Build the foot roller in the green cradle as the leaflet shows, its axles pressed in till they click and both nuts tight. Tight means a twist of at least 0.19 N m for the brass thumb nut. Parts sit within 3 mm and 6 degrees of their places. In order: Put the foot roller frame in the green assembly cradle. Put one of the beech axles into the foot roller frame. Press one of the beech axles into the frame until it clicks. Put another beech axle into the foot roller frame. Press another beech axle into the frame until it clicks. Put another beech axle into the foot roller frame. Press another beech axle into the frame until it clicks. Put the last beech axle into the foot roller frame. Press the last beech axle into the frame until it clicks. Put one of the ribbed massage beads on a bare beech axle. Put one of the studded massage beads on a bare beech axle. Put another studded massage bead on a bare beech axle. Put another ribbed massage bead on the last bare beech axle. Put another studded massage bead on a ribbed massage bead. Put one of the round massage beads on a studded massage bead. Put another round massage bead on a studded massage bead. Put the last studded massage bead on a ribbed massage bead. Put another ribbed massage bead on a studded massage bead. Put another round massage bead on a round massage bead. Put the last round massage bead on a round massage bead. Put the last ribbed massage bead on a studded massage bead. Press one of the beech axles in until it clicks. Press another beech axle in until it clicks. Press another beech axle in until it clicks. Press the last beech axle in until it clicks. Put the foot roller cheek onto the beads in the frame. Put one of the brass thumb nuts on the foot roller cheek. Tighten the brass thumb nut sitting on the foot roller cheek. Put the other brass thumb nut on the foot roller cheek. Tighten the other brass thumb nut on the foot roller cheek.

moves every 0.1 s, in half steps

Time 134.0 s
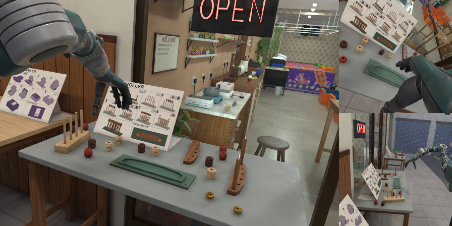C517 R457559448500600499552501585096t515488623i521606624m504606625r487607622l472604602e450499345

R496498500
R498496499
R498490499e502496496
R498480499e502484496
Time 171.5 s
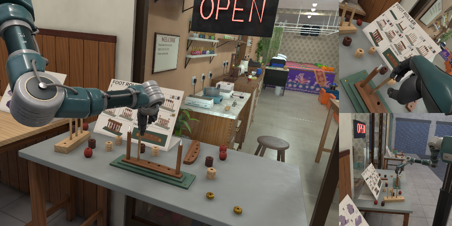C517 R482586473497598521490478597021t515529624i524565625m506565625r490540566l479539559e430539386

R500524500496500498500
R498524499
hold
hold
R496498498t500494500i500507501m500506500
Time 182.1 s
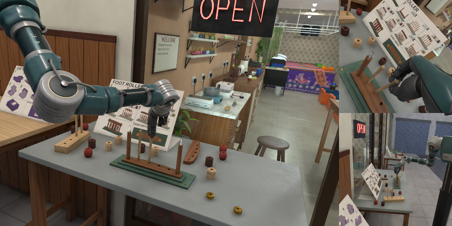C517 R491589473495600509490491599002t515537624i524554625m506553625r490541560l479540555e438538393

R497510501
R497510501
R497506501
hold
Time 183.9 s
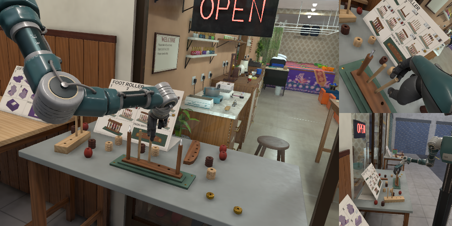C517 R491591473495600509490491599020t515529624i524565626m506564625r490541563l478540558e438539393

R496458500501500498500r500500502
R499460493507500499500l500499501
R503474484512500497500r500499501
R505490480515500496500r500499501
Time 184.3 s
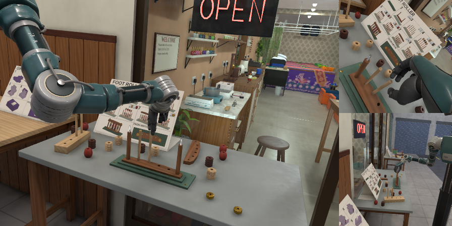C517 R492585472496599512490488599021t515529624i524565626m506565625r490541565l478539559e437537390

R504498482514500498500
R503500490l501500500
R499500497503502499500
hold
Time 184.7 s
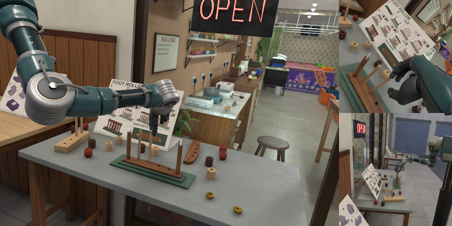C517 R493584469498598520490480597021t515529624i524565626m506565625r490540566l479539559e434539390

hold
R498504504
R498512504500498500500
R498514504
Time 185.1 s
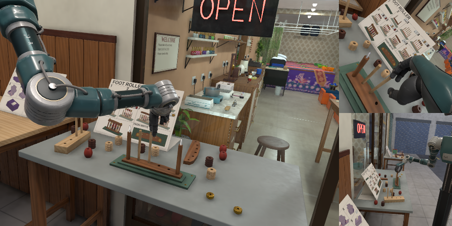C517 R493585470498598520490480597021t515529624i524565626m506565625r490540566l479539559e434539390

R497510501
R496512498
R495516497i499499500
R496522498
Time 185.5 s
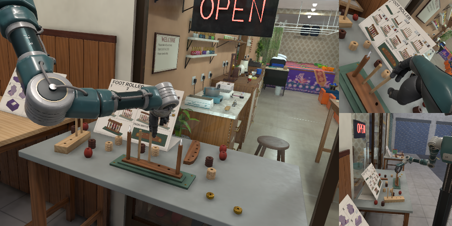C517 R493586470498598521489479597021t515529624i524566625m506565625r490540566l479539559e434540391

R496526498
hold
hold
hold
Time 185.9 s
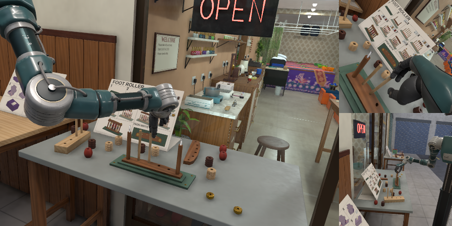C517 R493586470497597522489478597021t515529624i523565625m506565625r490540566l479539559e434540391

R496498498t500493500i500506500m500507500
R494470499t500490500i500511500m500510500
R476434513496496498500i500512500
R450412525496490498500i500505500
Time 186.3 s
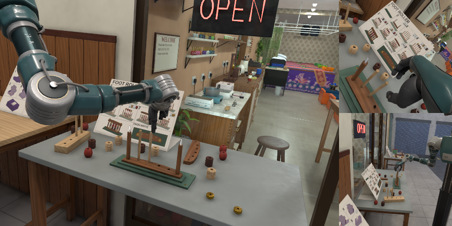C517 R491578471497598520488480597040t515520624i523576625m506574625r490540566l479539559e435538389

R418436541495482497500
R397472557492476498500i500498500
R388500566492472498500
R387510570492470498500
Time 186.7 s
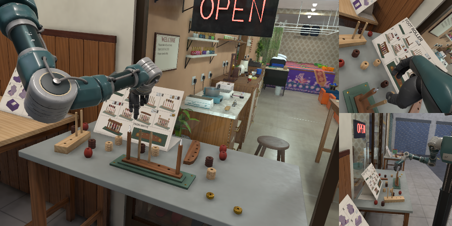C517 R471573483496599514471486595040t515519624i523574625m506574625r490540566l479539559e436536388

R385516569494470499500
R383514568495470497500
R384514566495472497500
R386514567493472497500
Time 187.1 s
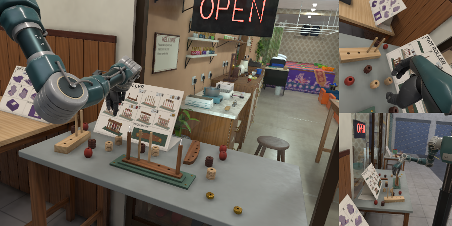C517 R450575495496599509454490588040t515519624i523574625m506574625r490540566l479539559e439539395

R386514567493472497500e518522569
R385512569495472497500
R383514568495472497500
R384514566495472496500
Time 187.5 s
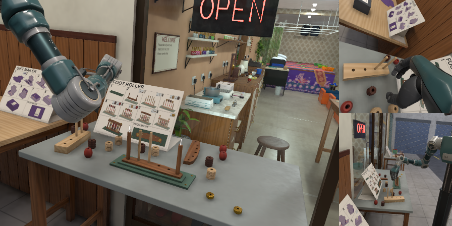C517 R424579511497600503435496576040t515519624i523574625m506574625r490540566l479539559e443543411

R389514565495472496500
R396512559497474496500e498518597
R423516545497482496500e490516573
R449518527499488497500
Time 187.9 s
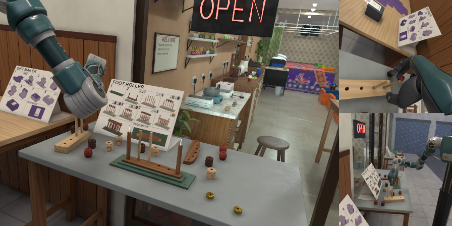C517 R406582522500600500423501564040t515519624i523574625m506574625r490540566l479539559e443547430

R478512509
hold
R500500496
hold
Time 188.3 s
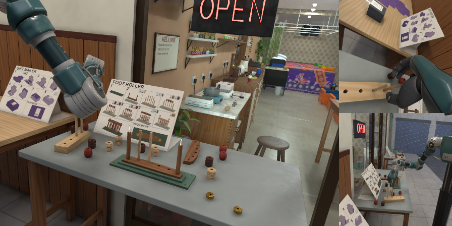C517 R404583523500600500422500563040t515519624i523574625m506574625r490540566l479539559e442547432

hold
hold
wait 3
R499522497t500504500i500496500m500496500
R498544499
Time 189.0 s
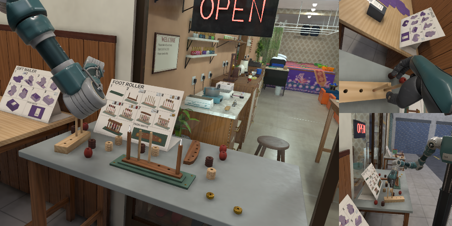C517 R404586523500600500422500563037t515521624i523572625m506573625r490540566l479539559e442548432

R498550499t500504500i500496500m500496500
R500538500t500503500i500496500m500496500
R501522498t500503500i500496500m500496500
R499508497t500503500i500496500m500496500
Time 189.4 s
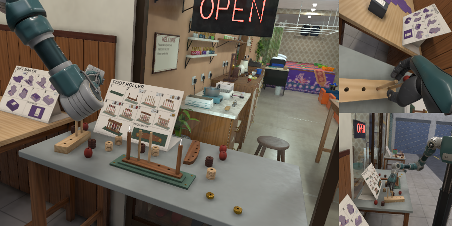C517 R404593523500600500422500563028t515525624i523567625m506568625r490540566l479539559e440549431

Rt500503500i500496500m500496500
Rt500503500i500496500m500496500
Rt500503500i500496500m500496500
Rt500504500i500496500m500496500
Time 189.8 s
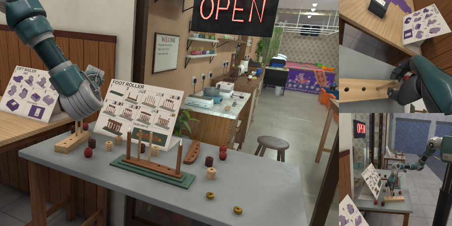C517 R404593523500600500422500563020t515528624i523562625m506563625r490540566l479539559e440549430

Ri500496500m500496500
Rt500504500i500496500m500496500
Rt500504500i500496500m500496500
R498494499i500496500m500496500
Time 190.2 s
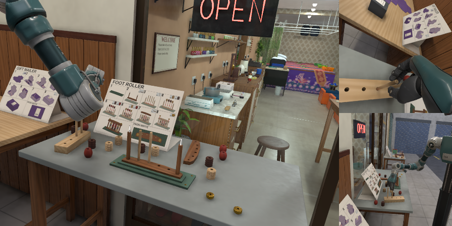C517 R404593523500600500422500563011t515532624i523558625m506558625r490540566l479539559e440549430

R498470499t500504500i500496500m500496500
R499442497t500504500i500495500m500495500
R504412495t500504500i500495500m500495500e521486512
R515400492500504500500t500501500i500497500m500498500
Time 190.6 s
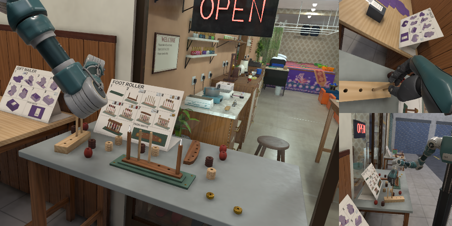C517 R405580523500600500422500563003t515535625i524553626m506553626r490540566l479539559e443547432

R555426482500512500500t500504499i500499499m500499499r500500499
R599468470500520500500t500506498m500499498r500500497l500500498
R626498463499526502500t500508498i499497499m500497498
R634508462500528500500r500500497l501500497
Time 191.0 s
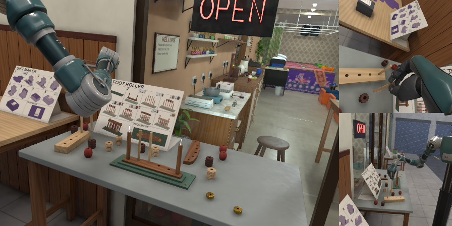C517 R426574517499600500433500574002t515537624i524553626m506554625r490540563l479539558e447543424

R633512464501528498500t500505499m500496499r500500497
R630512465501528498500l500500498
R630512465500528500500r500501498l500501498
R633512464500528500500
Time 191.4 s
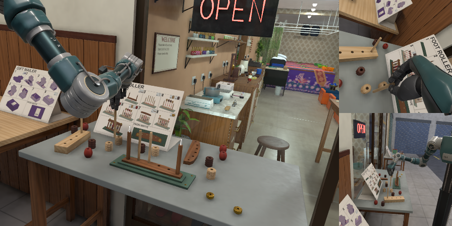C517 R453576509499600501449499586002t515536624i523552626m506554625r490541560l479540555e447540413

R632512461499528497500
R627510457499528497500t501506498r499501499l500501499
R622510445501528498500
R615512431501526498500
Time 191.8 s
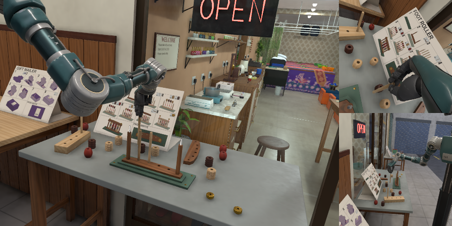C517 R477578501500600501465499594002t515536624i524553626m506553625r490541560l479541554e448538409

R600512411499526497500
R582510397499526497500
R568510386501524498500
R555512389501522498500
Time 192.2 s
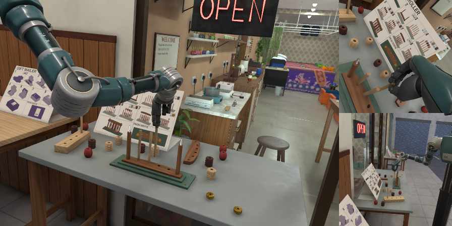C517 R495581480501600501482499598002t515536624i524553626m506553625r490542559l478541554e445536399

R536526424499514497500
R517538464498508499500
R503530493
hold
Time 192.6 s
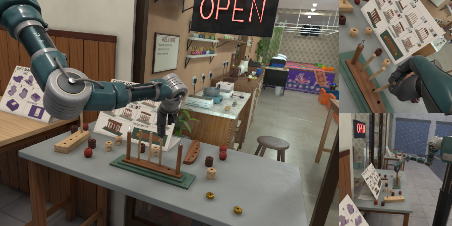C517 R501586469501600501490499599001t516537624i523552626m506553625r490542559l478541554e442536395

hold
R496504500
hold
R498502504501498503500
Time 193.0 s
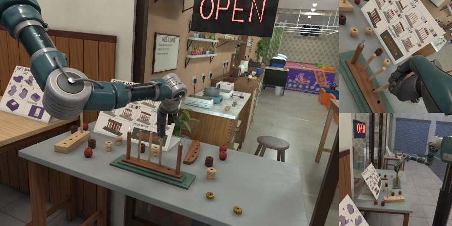C517 R501586469501600501490499599001t516537624i523552626m506553625r490542559l478541554e442536395

R499500506502498505500
R497500507502500505500
R496500505
hold
hold
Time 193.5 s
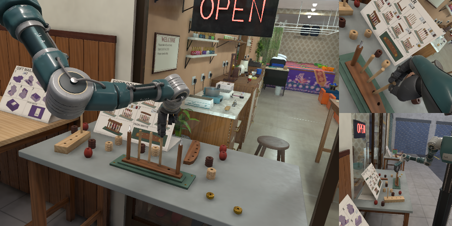C517 R501586470498600502490498599001t516537624i524553626m506553625r490542559l478541554e443536396

R492498507
R490498511
R491498509
hold
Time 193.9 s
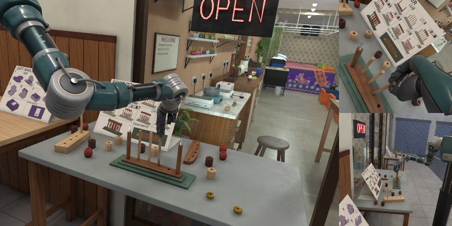C517 R500586471498600502489498599001t516537624i524553626m506553625r490542559l478541554e443537397

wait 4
R496498503
hold
hold
hold
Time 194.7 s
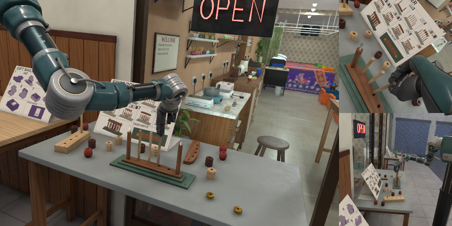C517 R500586471498600502489498599001t516537624i524553626m506553625r490542559l478541554e443537397

R502498501
R505498498t499505499
hold
hold
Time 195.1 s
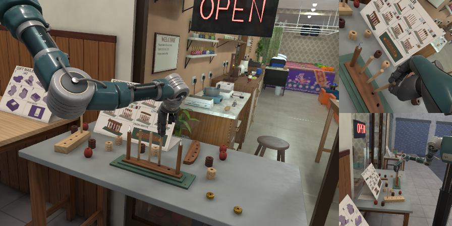C517 R501586471498600502490498599001t515537624i524553626m506553625r490542559l478541554e443536397

R497498501
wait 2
R499500497
R499500493
hold
